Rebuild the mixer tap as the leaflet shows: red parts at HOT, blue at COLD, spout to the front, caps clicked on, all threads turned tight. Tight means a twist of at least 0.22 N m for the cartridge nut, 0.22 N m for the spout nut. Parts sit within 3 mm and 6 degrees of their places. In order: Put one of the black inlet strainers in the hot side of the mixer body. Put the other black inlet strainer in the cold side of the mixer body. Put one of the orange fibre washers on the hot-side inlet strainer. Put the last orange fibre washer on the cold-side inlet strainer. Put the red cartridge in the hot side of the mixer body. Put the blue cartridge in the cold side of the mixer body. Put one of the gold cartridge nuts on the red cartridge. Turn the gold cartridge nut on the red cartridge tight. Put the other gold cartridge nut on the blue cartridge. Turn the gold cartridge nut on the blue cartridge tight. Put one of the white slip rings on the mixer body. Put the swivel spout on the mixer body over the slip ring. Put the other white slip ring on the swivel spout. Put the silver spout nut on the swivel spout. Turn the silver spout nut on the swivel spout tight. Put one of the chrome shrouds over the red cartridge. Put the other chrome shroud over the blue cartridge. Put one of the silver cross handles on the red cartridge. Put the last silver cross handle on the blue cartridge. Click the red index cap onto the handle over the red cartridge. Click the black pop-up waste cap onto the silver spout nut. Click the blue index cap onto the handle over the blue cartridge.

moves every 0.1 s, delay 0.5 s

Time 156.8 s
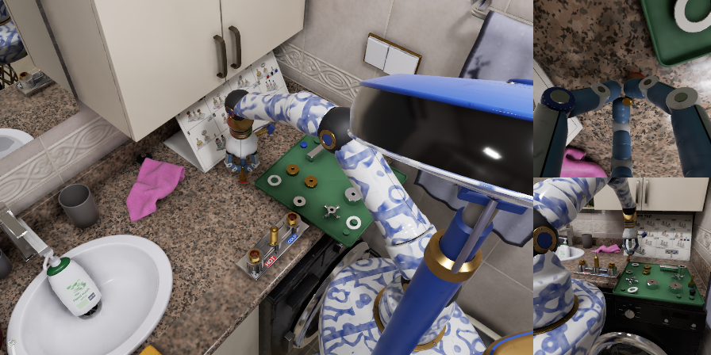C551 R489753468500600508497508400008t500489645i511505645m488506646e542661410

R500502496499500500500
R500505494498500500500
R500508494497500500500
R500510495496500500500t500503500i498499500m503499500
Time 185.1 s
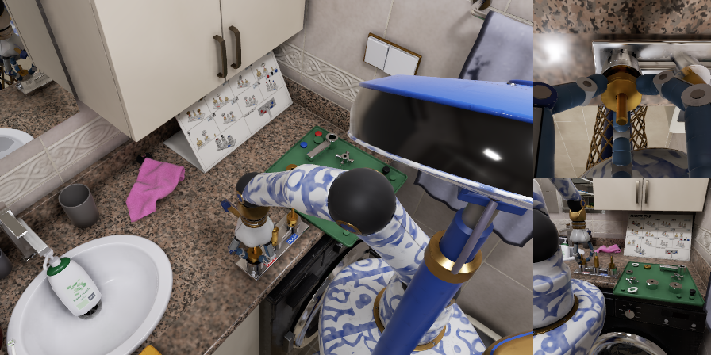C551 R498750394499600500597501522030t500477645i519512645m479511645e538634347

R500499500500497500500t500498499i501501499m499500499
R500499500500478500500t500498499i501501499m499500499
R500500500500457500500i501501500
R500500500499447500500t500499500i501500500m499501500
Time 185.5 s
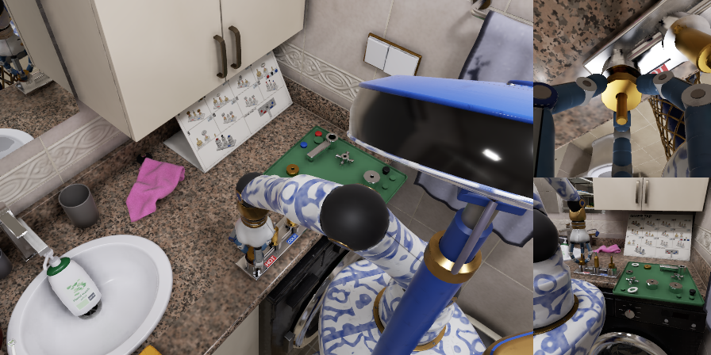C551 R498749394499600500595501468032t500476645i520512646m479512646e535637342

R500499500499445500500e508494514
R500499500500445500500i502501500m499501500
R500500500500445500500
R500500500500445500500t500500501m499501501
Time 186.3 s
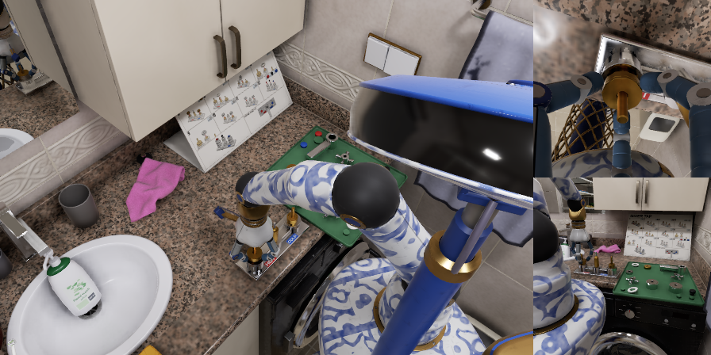C551 R498749394500600500576500565039t500472645i523514645m476514645e540633349

R500500500500446500500i501500500e504498509
R500500500499445500500t500499500
R500500500499446500500
R500499500500446500500
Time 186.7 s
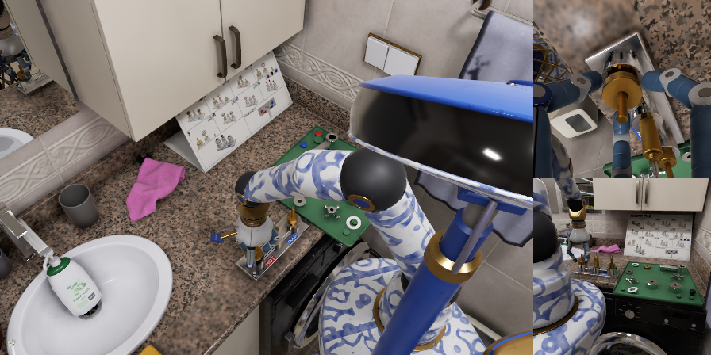C551 R497749394500600500504500600043t500471646i525515646m474514646e543631356

R500500500500446500500
R500500500500445500500
R500500500500445500500e504499507
R500499500500446500500
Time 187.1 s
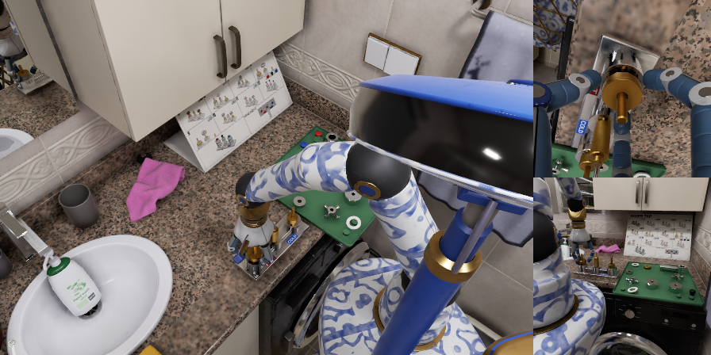C551 R498749394500600500430500571045t500469647i526515646m473515647e545630360

R500499499500445500500
R500500500499445500500
R500500500499446500500
R500500500500445500500
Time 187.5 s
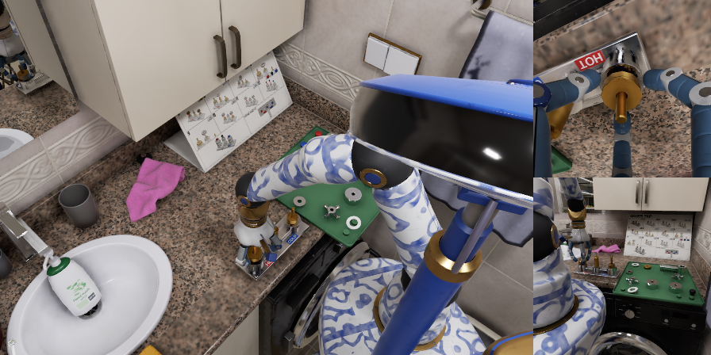C551 R497749394500600500400500498046t500469646i526515646m474515647e548630365

R501500500500445501500e504500506
R501500500500446501500
R500499500500446500500t500503500i498499500m503498500
R500499500500445500500t500505500i496498500m505497500
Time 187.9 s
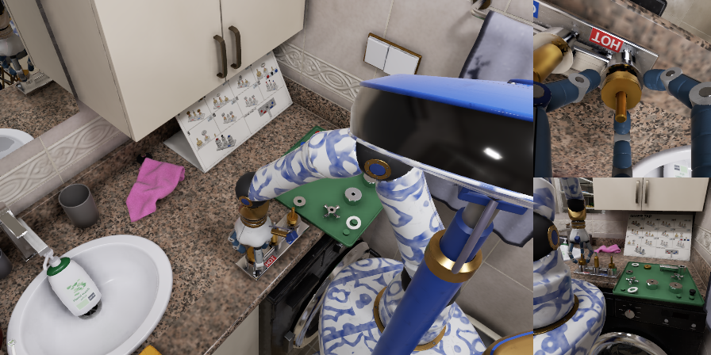C551 R498749394500600500433500425046t500469646i527515646m474515647e549630369

R500500500500449501500
R500500500500468501500t500505500i496498500m505497500
R500500500500489500500t500505500i496498500m505497500
R500500500500498500500t500499500i499499500m501500500
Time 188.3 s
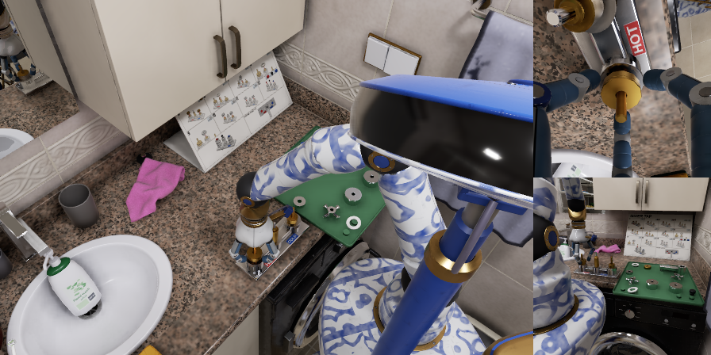C551 R498749394499600500509500400045t500469646i526515646m474515647e551630372

Rt500512494i484490492m517491491
Rt500525487i469482480m532482478
R500500500500504500500t500534479i460477467m540477465
R500499500500522500500t500533480i461477468m539478467
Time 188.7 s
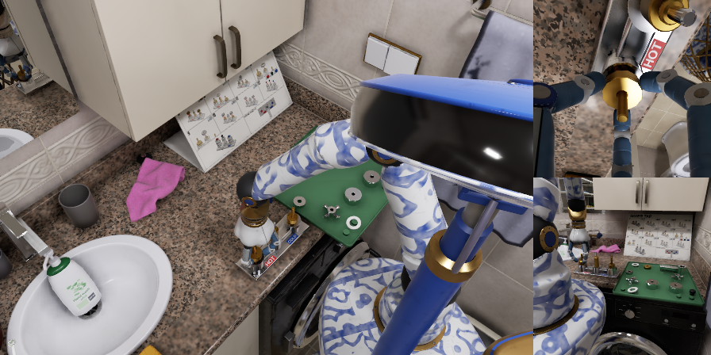C551 R498749394499600500563501422036t500474647i523514647m478512647e553630376

R500499500500540500500
R501499500500549499500t500532481i461478469m538477468
R501499500500552499500
R501499499500552500500
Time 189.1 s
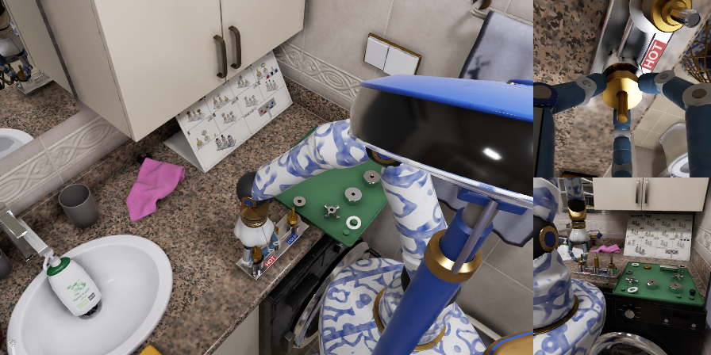C551 R498749394499600500563500422031t500476646i521512646m480511646e553630376

R501499499500551500500e495499488
R501499500500551500500
R500499499500551499500
R501499499500551499500
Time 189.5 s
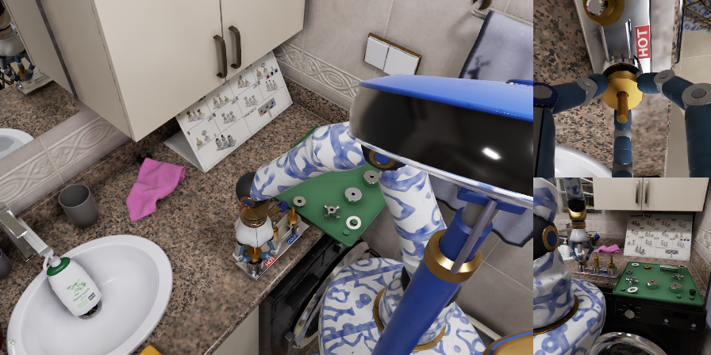C551 R497749394500600500509500400030t500477645i521512645m481511646e552630374

R501500499500551500500
R501500499500551500500
R500499499500552500500
R500499499500552500500
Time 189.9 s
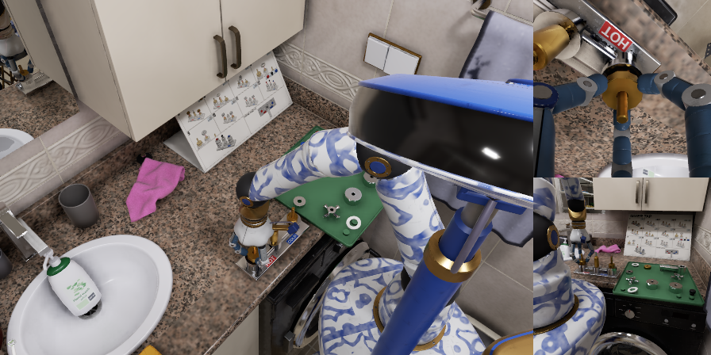C551 R497749394499600500437500422030t500477645i520512645m480511646e550630369

R500500499500551500500
R500500499500550500500e494501489
R500499499500551500500
R500500499500551500500
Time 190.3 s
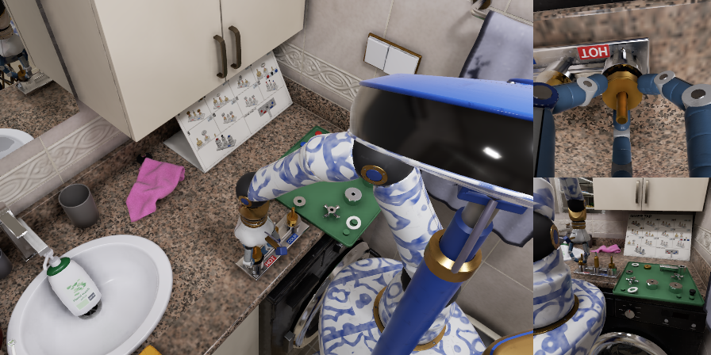C551 R498750394500600500401500487030t500477645i520513645m480511646e548630366

R500500499500551500500
R500500499500552500500
R500500500500551500500
R500500500500551500500e493503487
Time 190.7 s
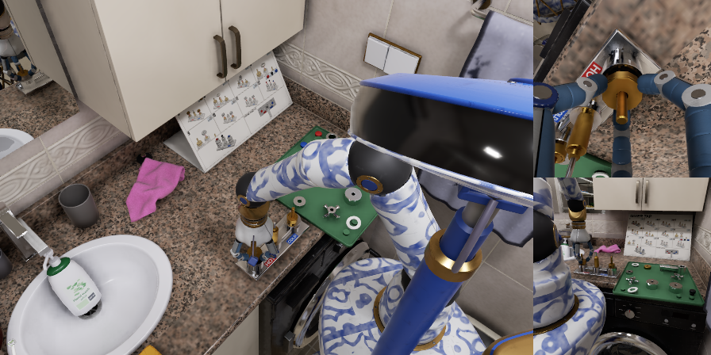C551 R498750394500600500420500560030t500477645i520512645m480511646e546630362

R500500500500551500500
R500500500500552500500
R500500500500551500500
R500500500500551500500
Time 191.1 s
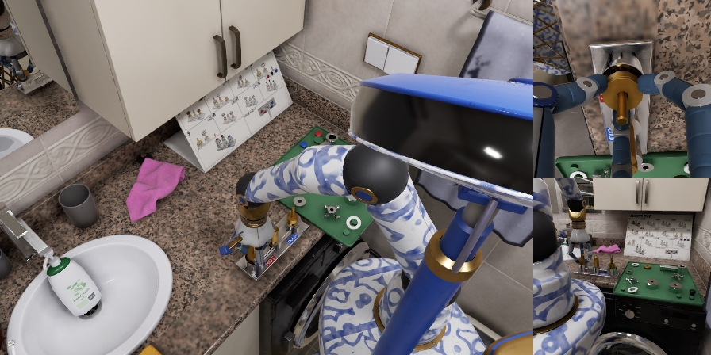C551 R498750394500600500484500599030t500477645i520513645m480511646e544631358

R500500500501551500500i463477469m539478468
R500500500501551500500e491507483
R500500501500552500500
R500500501500551500500
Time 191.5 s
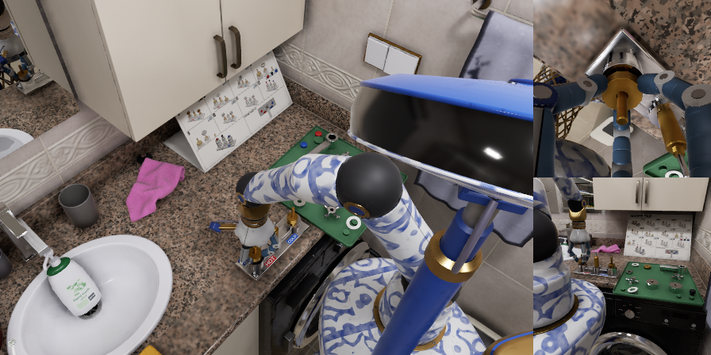C551 R498750394500600499557501582030t500477645i520512645m480511646e541632353

R500500501500547500500t500525487i469482479m531482478
R500499501500530500500t500509497i488493495m512493495
R500499501500511500500t500499500i500500501m500500501
Rt500499500i501500500m499500500
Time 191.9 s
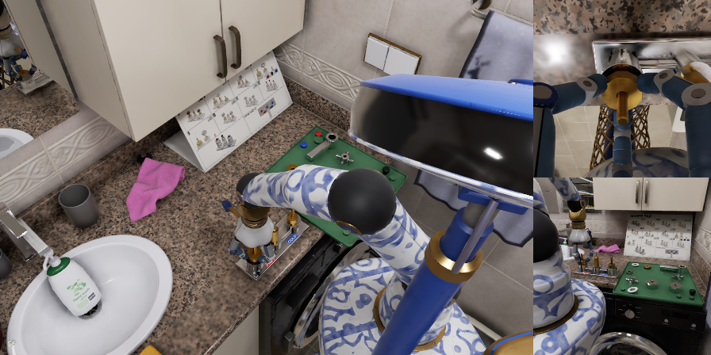C551 R498750394499600500598501520030t500477645i521512645m481512646e538634347

R501500501501496500500t500498499i501500499m499500499
R501500500501478500500t500498500i502501499m499500499
R500500500500459499500t500497500i503501500m499501499
R500499501500450500500
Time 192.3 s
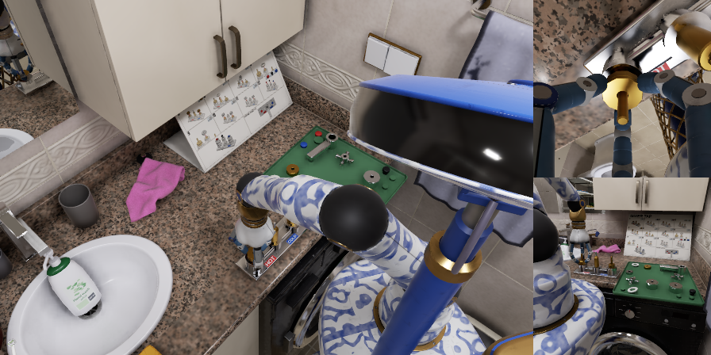C551 R497750394499600500594501466032t500476646i521512646m480512646e535637342

R500499500500448500500
R500500500500449500500t500501500e507495512
R500500500499449500500t500501500i500501500m498501500
R500500500499449500500t500499500i501501500
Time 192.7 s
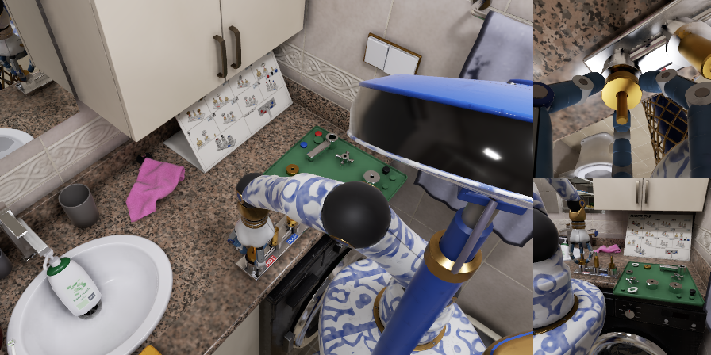C551 R498750394499600500599501486038t500473646i523513646m477513646e536636343

R500499500500449500500t500498501m497501501
R500499500500448500500t500498501
R500500500500448500500t500498501i501501501
R500500500499449500500
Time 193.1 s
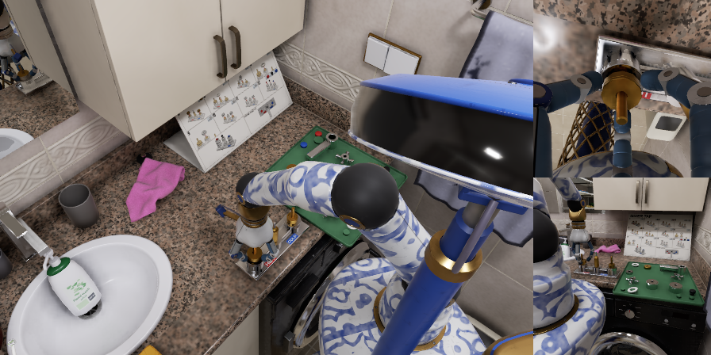C551 R498750394499600500581500559040t500472646i525514646m477514646e539633349

R500500500499449500500e504498509
R500499500500449500500
R500499499500449500500
R500500500500448500500
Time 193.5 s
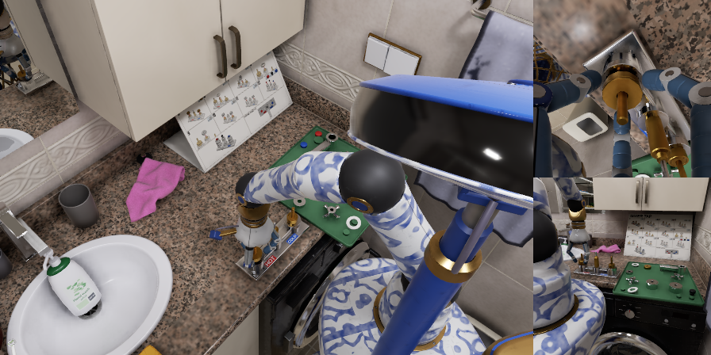C551 R498749394500600500517500599044t500470646i526514646m474515647e542632355

R500500500499449500500
R500500500499449500500
R501500500500449500500
R500500500500449500500
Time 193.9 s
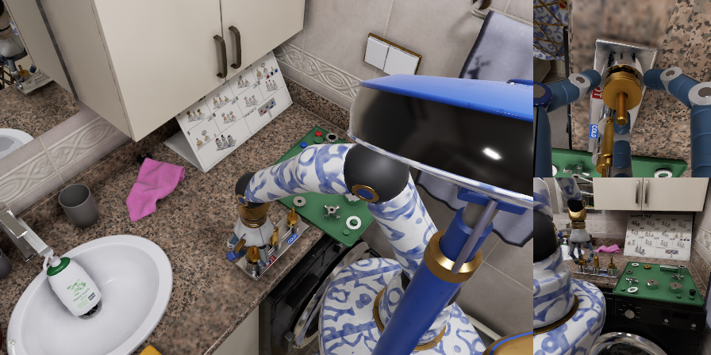C551 R497749394500600500443500582045t500469647i527515647m474515647e544631359

R500499500500449500500e503499506
R500499500500449500500
R500500500500448501500
R500500500499449501500
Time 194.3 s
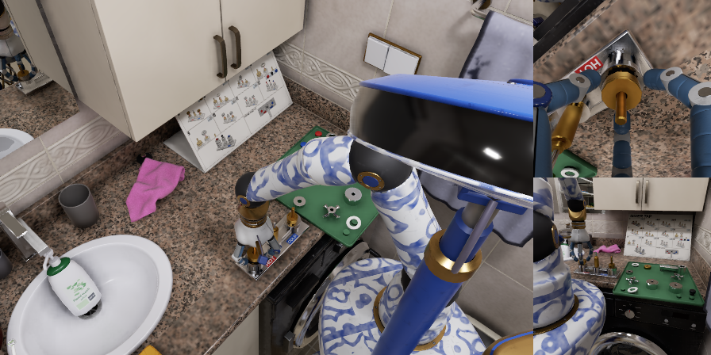C551 R498750394500600500402500520045t500469647i527515647m474515647e547630364

R500500500500448500500
R500500500500449500500
R500499500500449500500e504501506
R500499500500449500500
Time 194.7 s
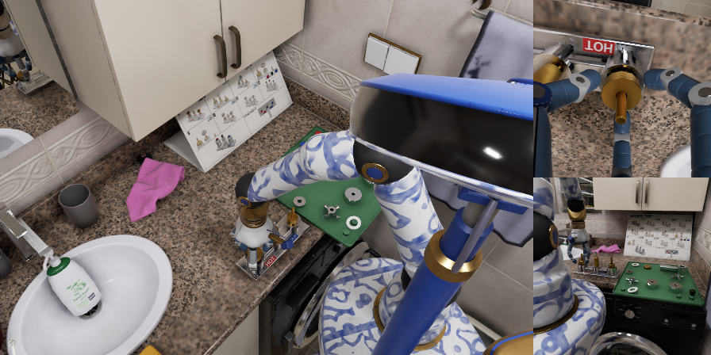C551 R498749394500600501416500446045t500469647i527515647m474515647e548630367

R500500499500448501500t500503500i497498500m503499500
R500500500500449501500t500505500i495497500m505497500
R501500500500453500500t500505500i495497500
R500500500500470500500t500505500i495497500m505497500
